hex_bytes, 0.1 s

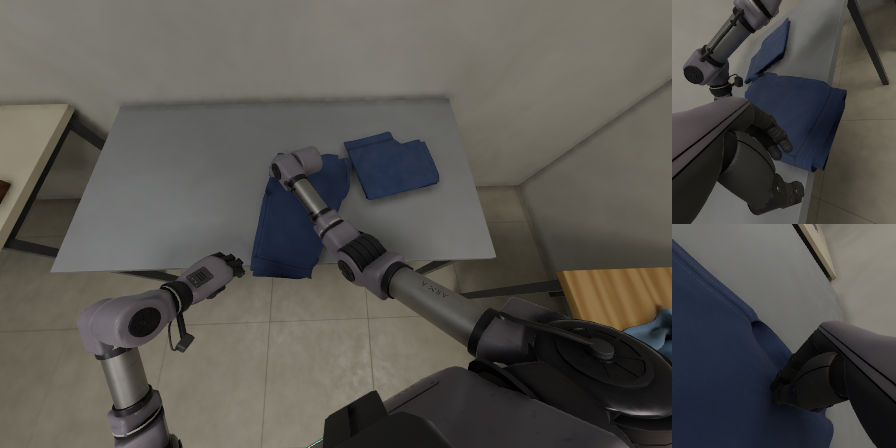R -182 706 451, 3 96 28, -98 -3 21, 0, tips 14 42 125, 21 50 126, 5 48 126, -11 47 122, -28 49 110. L -276 593 76, -13 98 12, -69 0 -73, 35, tips 15 -22 124, 23 -72 125, 5 -72 125, -13 -72 121, -33 -73 109. Base. Head -25 69. Camera 726, 0 93 36, 100 0 0

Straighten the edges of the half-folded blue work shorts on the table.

80881980B800800800FFF800800800800800800800800800800800800800800800800800800800800800A38800800800800800800800800800800800800800800800800800800800800
